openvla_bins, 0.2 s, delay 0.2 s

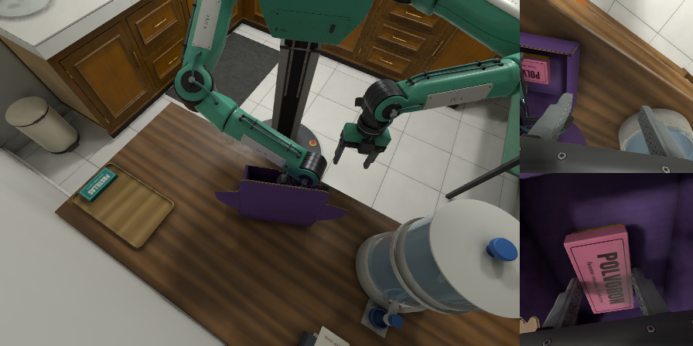R 68 71 824, -33 39 86, -14 88 -46, 57. L 268 -33 706, -6 63 78, 99 15 -4, 78. Base. Camera 806, 3 -46 -89

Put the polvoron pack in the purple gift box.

128 128 128 128 128 128 172 128 128 128 128 128 128 181 128 128 128
